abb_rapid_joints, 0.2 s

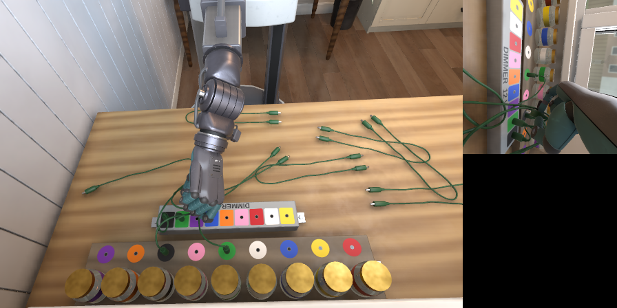R joints -6 80 97 -34 -27 -21, 786 7 91, 42 -63 -66, 84 55 1, 0, tips 17 36 105, 21 56 103, 7 32 69, -8 28 64, -17 31 56. Torso joints 609. Base. Camera 964 145 582, -55 -11 -83, -13 99 -5
MoveAbsJ [-6.2,80.5,96.8,-34.1,-27.5,-21.4], vmax, fine, tool0;
g_MoveTo 0.0;
Set_thumb [16.7,35.9,105.4];
Set_index [20.8,56.4,103.4];
Set_middle [6.9,32.1,69.3];
Set_ring [-7.6,28.3,64.1];
Set_little [-16.6,30.8,56.1];
Set_torso [608.7];
Set_base [0.0,0.0,0.0];

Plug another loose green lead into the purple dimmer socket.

Set_thumb [18.4,45.0,99.3];
Set_index [21.3,49.0,99.0];
Set_middle [6.9,32.8,70.0];
Set_ring [-7.9,28.4,63.0];
Set_little [-16.1,30.8,56.9];
Set_base [-0.2,0.0,0.0];
